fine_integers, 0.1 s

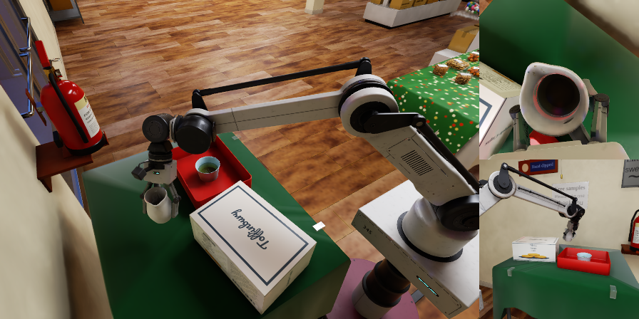R 774 -426 1062, 30 36 -88, 77 -64 0, 73. Camera 807 94 1710, -37 -63 -68, -86 50 0
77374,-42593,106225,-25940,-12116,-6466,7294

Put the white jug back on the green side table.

78548,-38156,102924,-25768,-12393,-6435,5698
